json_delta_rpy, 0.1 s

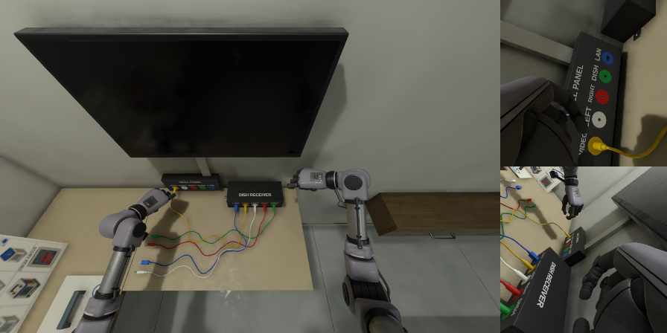R 558 -189 197, 31 27 -91, 8 95 31, 10, tips 16 29 108, 22 64 109, 5 43 74, -11 40 66, -27 38 60. L 541 380 111, 51 20 -84, -64 74 -21, 10, tips 16 -29 108, 22 -64 110, 5 -43 74, -11 -40 66, -27 -38 59. Base. Head 0 55. Camera 232 0 809, 57 0 -82, 0 -100 0

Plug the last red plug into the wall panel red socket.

{"left": {"position": {"x": -10.8, "y": 2.3, "z": 1.7}, "rotation": {"roll": 0.6, "pitch": -0.2, "yaw": 3.9}}}
